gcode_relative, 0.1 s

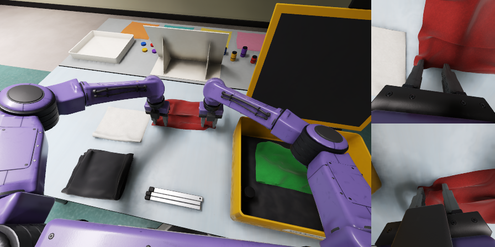R 570 -53 27, 0 0 -100, -2 100 0, 40. L 561 168 27, 0 0 -100, -9 -100 1, 42. Base. Head 6 54. Camera 122 7 643, 58 6 -81, 10 -100 0

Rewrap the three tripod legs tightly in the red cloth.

T1 G91 G1 X-0.2 Y0.1 Z-1.1
T2 G91 G1 X-0.1 Y-0.1 Z-1.1
